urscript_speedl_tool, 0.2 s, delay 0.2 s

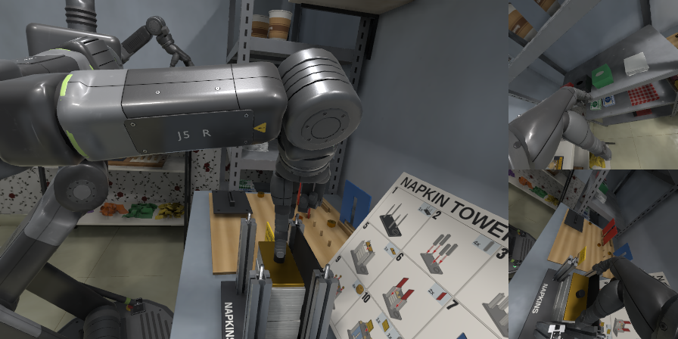R 63 201 368, 2 100 2, 16 -2 99, 96, tips 15 -11 123, 23 103 125, 6 101 125, -10 40 66, -22 39 59. L -325 -1 1278, 0 100 0, -89 0 -46, 96, tips 15 12 123, 21 -106 124, 4 -106 125, -13 -107 122, -28 -104 102. Base. Camera 399, 3 30 95, 100 -9 0

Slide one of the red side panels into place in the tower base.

speedl(in_tool([-0.005, 0.023, -0.068, 0.00, -0.01, 0.17]), a=5) # right
rq_move(20) # right
set_thumb([0.000, 0.038, 0.005]) # right
set_index([-0.002, -0.050, 0.006]) # right
set_middle([-0.001, -0.056, 0.000]) # right
set_ring([0.000, 0.000, 0.000]) # right
set_little([0.000, 0.000, 0.000]) # right
speedl(in_tool([0.000, 0.000, 0.000, 0.00, 0.00, 0.00]), a=5) # left
rq_move(0) # left
set_thumb([0.000, 0.000, 0.000]) # left
set_index([0.000, 0.000, 0.000]) # left
set_middle([0.000, 0.000, 0.000]) # left
set_ring([0.000, 0.000, 0.000]) # left
set_little([0.000, 0.000, 0.000]) # left
set_base([0.000, 0.000, 0.00])
